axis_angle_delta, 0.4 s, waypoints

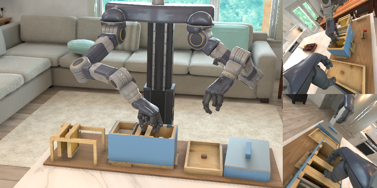R 537 50 141, 0 0 -100, -1 100 0, 27, tips 15 26 124, 24 68 126, 7 68 126, -10 40 63, -21 39 58. L 449 297 214, 0 0 -100, -71 70 0, 32, tips 15 -23 124, 24 -70 125, 7 -71 125, -10 -40 66, -22 -39 60. Base. Camera 2057 288 792, -94 -17 -31, -18 98 1

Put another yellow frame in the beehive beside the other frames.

right position: 0.0 -0.3 2.6; gripper: 2.7; thumb: 0.0 -0.1 0.0; index: 0.0 0.0 0.0; middle: 0.0 0.0 0.0; ring: 0.0 0.0 0.2; little: 0.0 0.0 0.0
left position: 0.0 0.0 0.0; thumb: 0.0 0.0 0.0; index: 0.0 0.0 0.0; middle: 0.0 0.0 0.0; ring: 0.0 0.0 0.0; little: 0.0 0.0 0.0
base: 0.0 0.0 0.0
